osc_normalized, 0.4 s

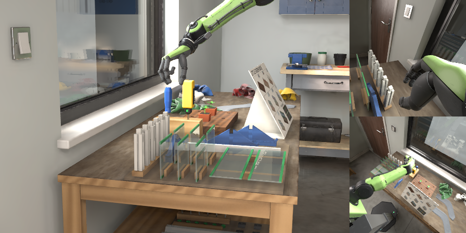R 338 -721 246, 29 19 -94, 80 -59 13, 33, tips 15 23 124, 24 71 125, 6 71 125, -10 40 66. Base. Camera 1819 107 451, -86 -48 -19, -49 87 0

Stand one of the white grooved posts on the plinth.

[0.153, 0.011, 0.002, 0.187, -0.172, -0.341, 0.30, 0.000, 0.000, 0.000, 0.000, 0.000, 0.000, 0.000, 0.000, 0.000, 0.000, 0.000, 0.000, 0.000, 0.000, 0.000]
